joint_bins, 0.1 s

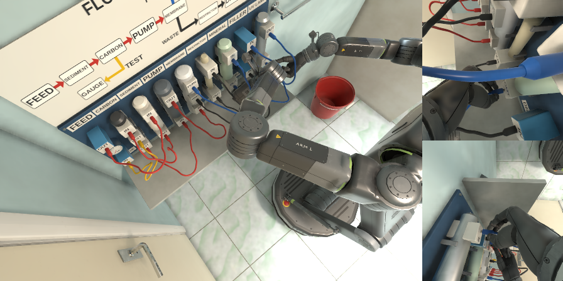R joints 42 32 -53 93 -112 42 -6, 559 -25 141, 64 76 5, -13 17 -98, 5, tips 13 38 124, 22 58 126, 5 57 125, -10 42 57, -22 41 52. L joints 94 29 -113 95 -123 79 3, 565 164 145, 58 -29 -77, 1 -93 36, 6, tips 15 -35 124, 23 -58 126, 5 -55 126, -9 -43 56, -22 -42 51. Torso joints 378. Base. Camera 151 533 972, 35 -15 -92, -63 -77 -11

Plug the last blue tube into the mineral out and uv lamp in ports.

126 125 130 136 107 138 160 43 128 119 130 129 133 129 128 133 129 128 128 129 128 128 129 126 127 129 130 123 132 144 24 128 129 128 128 127 128 128 128 128 128 128 128 128 128 128 128 128 128 128
